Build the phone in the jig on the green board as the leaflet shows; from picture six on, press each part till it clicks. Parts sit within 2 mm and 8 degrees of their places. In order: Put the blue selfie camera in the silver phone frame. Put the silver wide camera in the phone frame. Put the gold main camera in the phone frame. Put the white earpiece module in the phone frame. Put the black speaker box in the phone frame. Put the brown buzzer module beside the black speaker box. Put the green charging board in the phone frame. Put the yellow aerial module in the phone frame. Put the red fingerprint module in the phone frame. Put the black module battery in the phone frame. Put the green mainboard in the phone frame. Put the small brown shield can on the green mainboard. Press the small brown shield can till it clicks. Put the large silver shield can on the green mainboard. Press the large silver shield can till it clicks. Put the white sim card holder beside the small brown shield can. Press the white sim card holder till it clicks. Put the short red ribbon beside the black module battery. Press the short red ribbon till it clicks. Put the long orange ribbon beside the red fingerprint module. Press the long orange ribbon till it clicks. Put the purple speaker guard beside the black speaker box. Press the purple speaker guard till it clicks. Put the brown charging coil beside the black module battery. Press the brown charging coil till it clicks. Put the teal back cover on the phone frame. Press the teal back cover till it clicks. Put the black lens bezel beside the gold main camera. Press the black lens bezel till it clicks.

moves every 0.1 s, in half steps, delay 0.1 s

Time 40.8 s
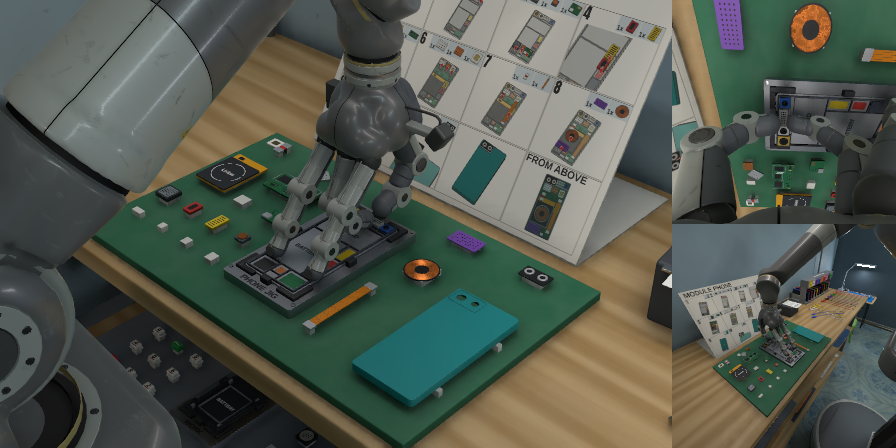C534 R506665500500600500429500430007t500483658i530618662m500514661r470618662e501537421

R498482500
R486476504t500492500i500502498m500509499r500502498
R466480510i500504497r500504497
R444488519t500494500i500505496r500505496
R430492523i500504497m500502500r500504497
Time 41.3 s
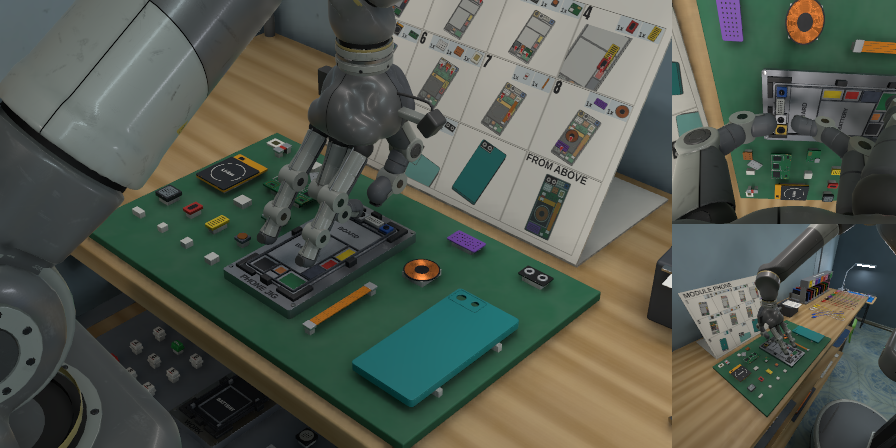C534 R501661502500600500429500430021t500477658i530622660m500521660r470621660e498535422

R418496527r500502498
R412500529i500502498
R408500531r500501499
R406500531
R406500531
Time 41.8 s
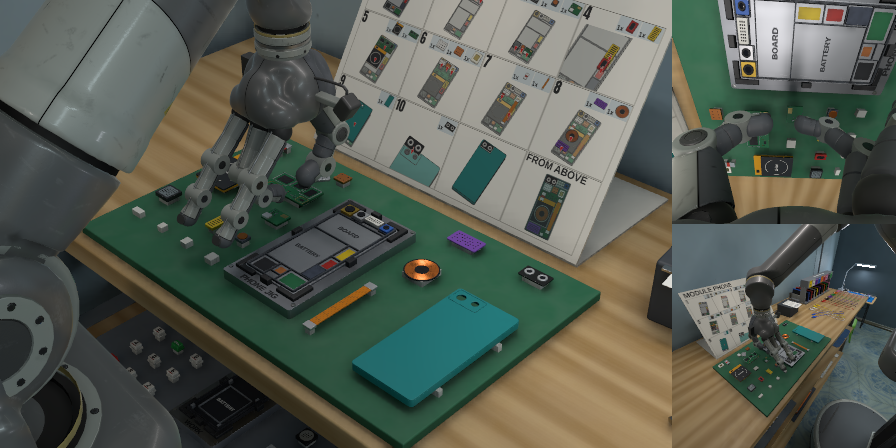C534 R480660509500600500429500430023t500475658i530624657m500522660r470624658e490534429

R408500531
R412500529
R420500525
R430500523
R442502519
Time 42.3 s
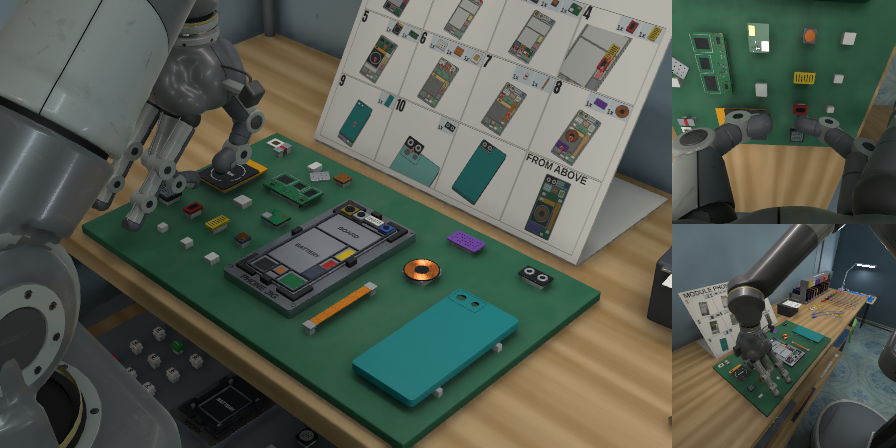C534 R455660517500600500429500430023t500475658i530625657m500522660r470625657e480536439

R456506515
R470510508
R484510506
hold
R500500500
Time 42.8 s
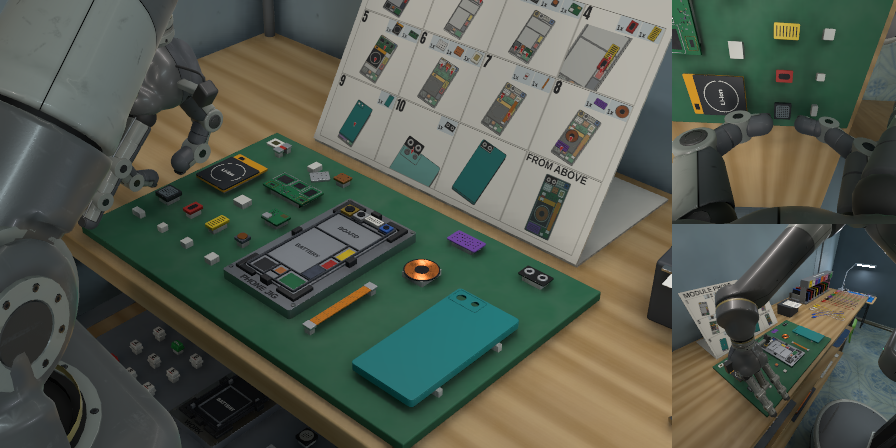C534 R444663521500600500429500430023t500475658i530625657m500522660r470625657e475539444

hold
hold
R500510500
R500522500
R500522500
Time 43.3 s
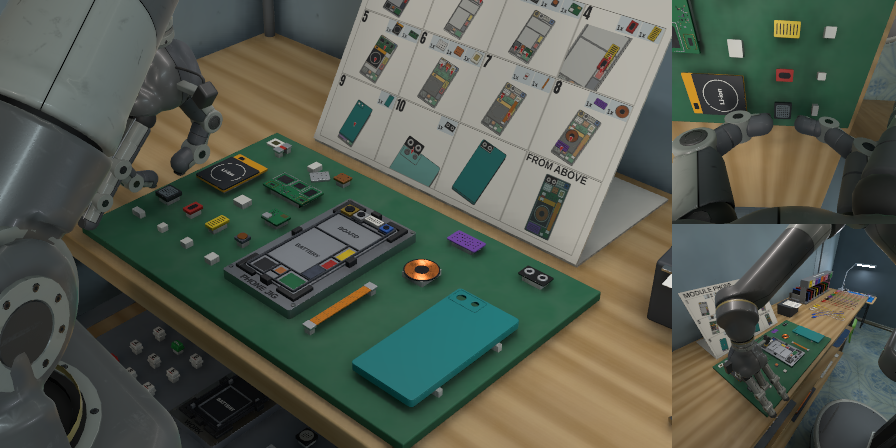C534 R444663521500600500429500430023t500475658i530625657m500522660r470625657e475539445

R500516500
R500510500
R500506500
hold
hold
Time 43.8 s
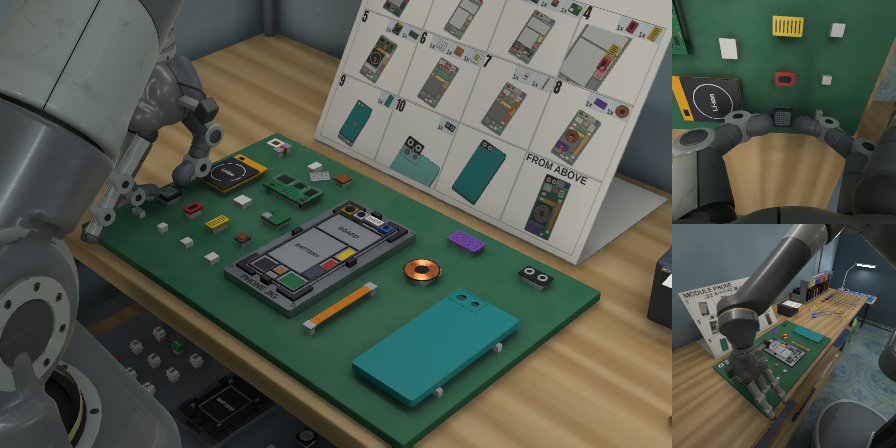C534 R444667521500600500429500430023t500475658i530625657m500522660r470625657e475541446

Rt500505500m500495500
hold
Rm500495500
Rt500503500m500495500
Rt500499500i500499501m500498499r500499501
Ri500497503r500497503
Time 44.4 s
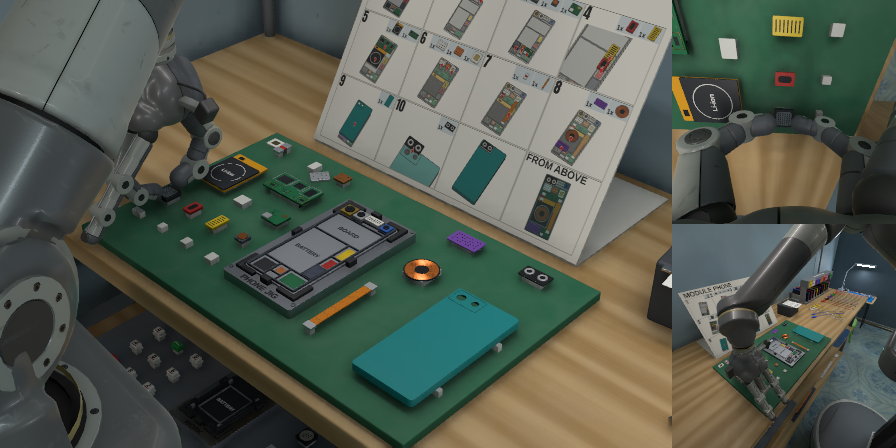C534 R444667521500600500429500430015t500479658i530625657m500518661r470625657e475541446

Ri500496504r500496503
Rt500502499m500498499r500497502
Rr500498501
Rr500498502
hold
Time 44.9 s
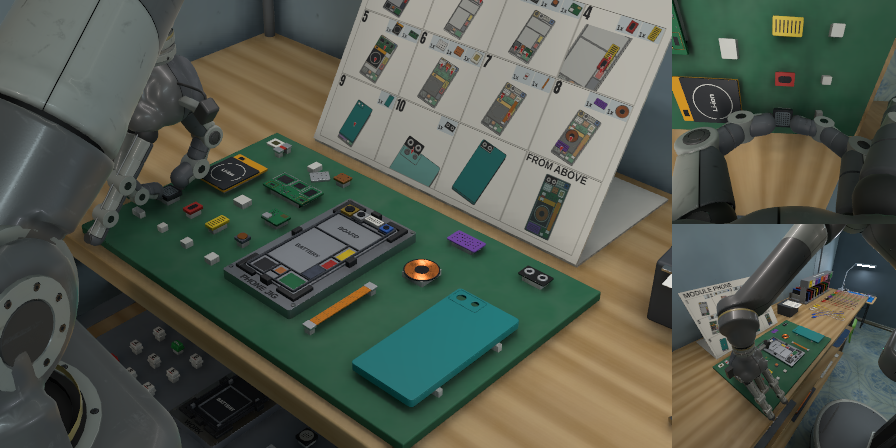C534 R444667521500600500429500430015t500478658i530621660m500517660r470620660e475541446

R502494498r500498502
R502484498
R506476492
R518474478
R531478460e525472462
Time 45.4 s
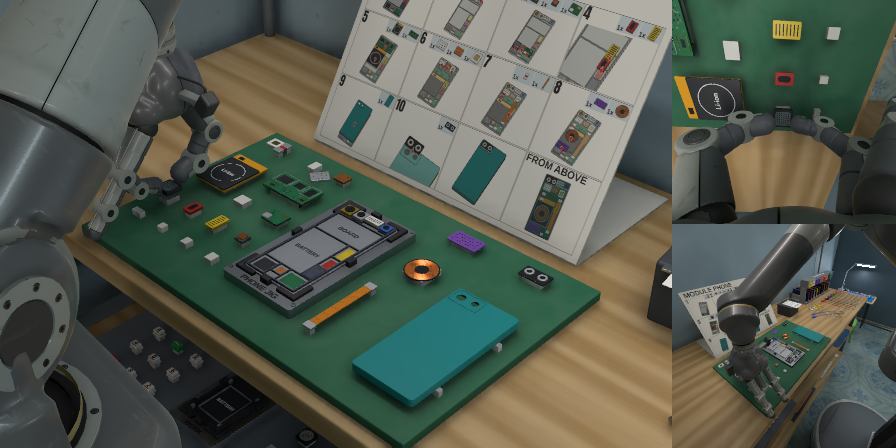C534 R445665520500600500429500430015t500478658i530621660m500517660r470618662e475539444

R545488445
R555496433
R559498425
R561498421
R561500423
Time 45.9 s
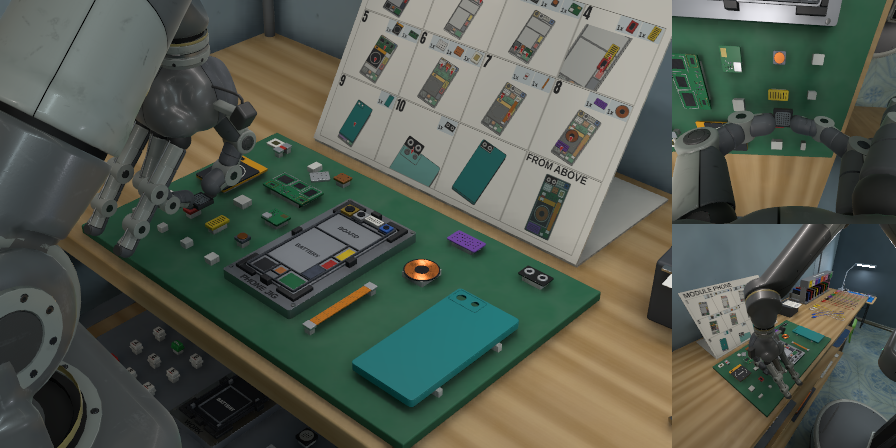C534 R457661505500600500429500430015t500478658i530621660m500517660r470618662e482530431

R557500429
R551500437
R541502445
R533506456
R524510470
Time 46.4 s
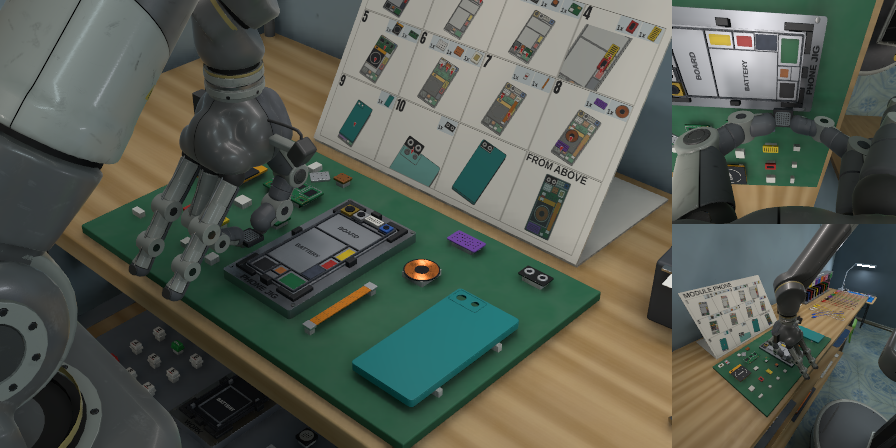C534 R472662486500600500429500430015t500478658i530621660m500517660r470618662e487523417

R514514484
R506514494
hold
hold
hold
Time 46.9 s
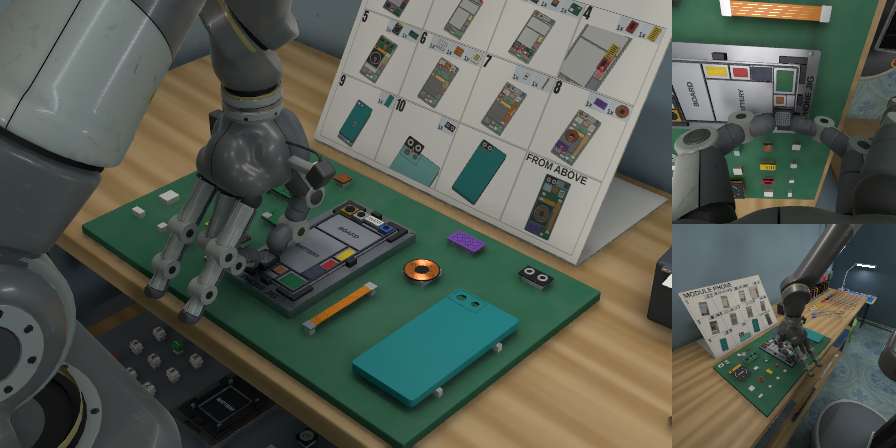C534 R476665482500600500429500430015t500478658i530621660m500517660r470618662e489523415

R498502502
hold
R500502502
R500502500
R500504500
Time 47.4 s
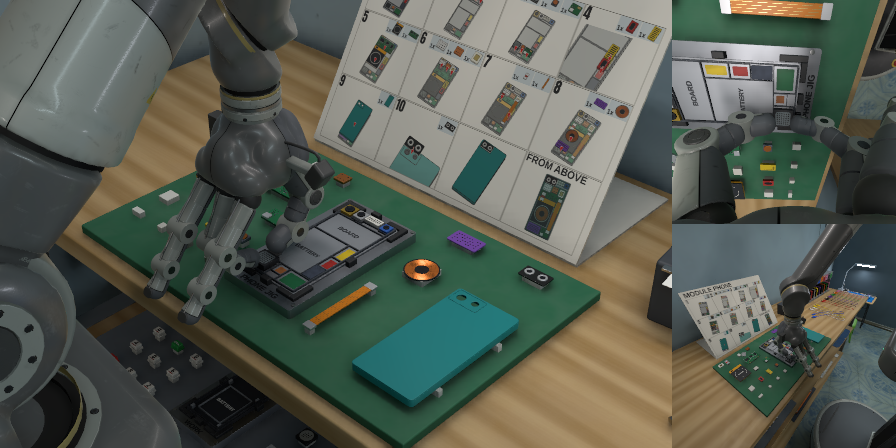C534 R475665482500600500429500430015t500478658i530621660m500517660r470618662e489524416

R500504500
hold
hold
Rt500501499m500499500
Rt500501500
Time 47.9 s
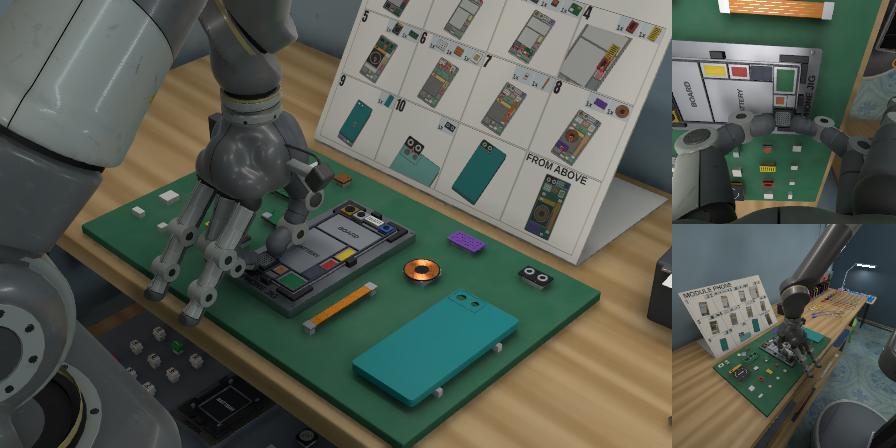C534 R475666482500600500429500430015t500478658i530621660m500517660r470618662e489524416

Rt500499500m500501500
Rt500497500m500502500
Rm500503500
Rt500499500i500502499m500503500r500503498
Ri500503498r500504496
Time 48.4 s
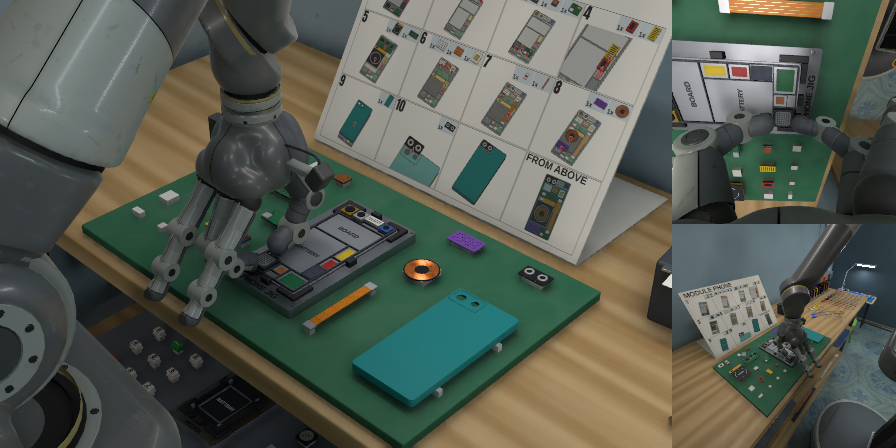C534 R475666482500600500429500430020t500476658i530621660m500519660r470618662e489524416

Ri500503497r500505496
R500498500
R498488502r500502498
R496476506t500503500m500497500r500501499
R488474524t500501499i500499501m500498499r500499500
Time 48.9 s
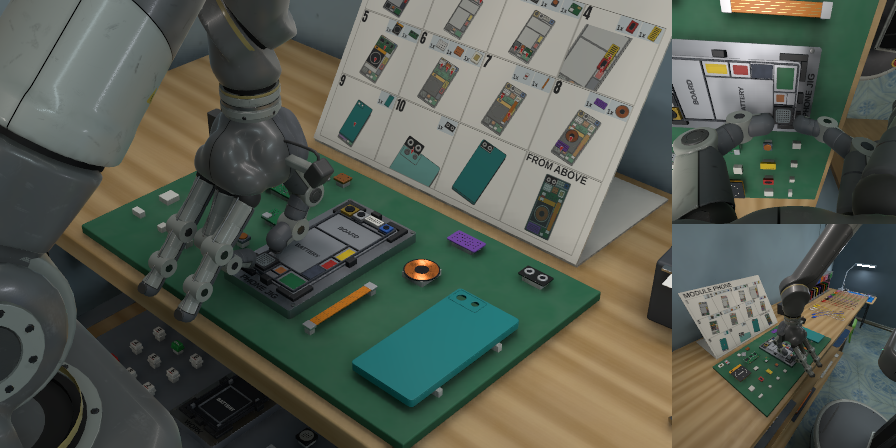C534 R475664482500600500429500430020t500477658i530624657m500521660r470623659e489523416

R479482544t500503500i500501500m500497500r500503497
R475494554500502500500t500501499i500499501m500499499r500502498
R477502552t500502500i500500499m500499500r500505496
R481508538t500500499i500499501m500498500r500503497
R488514524t500501500i500503498m500500501r500504496
